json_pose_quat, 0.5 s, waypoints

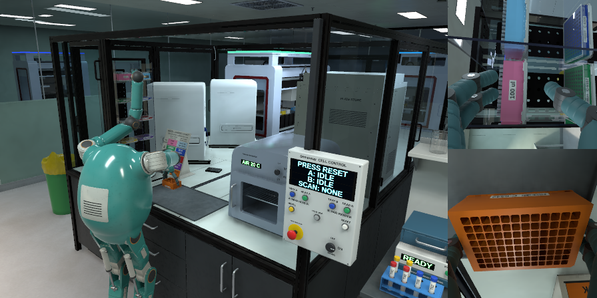R 596 16 41, 17 -5 -98, 33 95 1, 125, tips 0 -72 145, 12 71 147, -12 69 146. L 502 224 804, 75 65 -10, -5 -10 -99, 53, tips 0 35 145, 12 -36 146, -12 -36 146. Base. Camera -1442 -1201 938, 90 35 -26, 37 -93 1
{"right": {"position": [0.596, 0.016, 0.041], "rotation": [0.089, 0.165, 0.982, -0.009], "gripper": 0.125, "thumb": [0.000, -0.072, 0.145], "index": [0.012, 0.071, 0.147], "middle": [-0.012, 0.069, 0.146]}, "left": {"position": [0.502, 0.224, 0.804], "rotation": [0.605, -0.681, 0.292, -0.291], "gripper": 0.053, "thumb": [0.000, 0.035, 0.145], "index": [0.012, -0.036, 0.146], "middle": [-0.012, -0.036, 0.146]}, "base": [0.000, 0.000, 0.000]}

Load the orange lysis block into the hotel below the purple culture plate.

{"right": {"position": [0.596, 0.015, 0.058], "gripper": 0.106, "thumb": [0.000, -0.047, 0.150], "index": [0.012, 0.051, 0.150], "middle": [-0.012, 0.051, 0.150]}, "left": {"position": [0.504, 0.212, 0.693], "rotation": [0.579, -0.656, 0.348, -0.337], "gripper": 0.060, "thumb": [0.000, 0.039, 0.145], "index": [0.012, -0.038, 0.147], "middle": [-0.012, -0.038, 0.146]}}
